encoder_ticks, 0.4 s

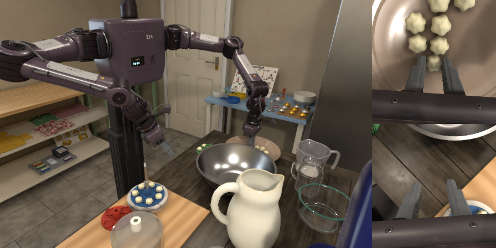R joints 92 63 -115 123 -37 -9 -98, 438 -122 155, 27 46 -85, 87 -50 1, 35. L joints 80 46 -113 74 -59 1 -50, 517 326 24, 0 0 -100, 17 -98 0, 22. Torso joints 910. Base. Camera 1023 -602 618, -65 63 -43, 70 72 0
3096,2761,738,3444,1626,1946,929,35,2959,2570,765,2893,1373,2058,1480,22,910,0,0,2048

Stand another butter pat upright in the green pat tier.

3096,2762,738,3445,1626,1945,928,35,2982,2590,775,2928,1347,2053,1495,21,910,0,0,2048
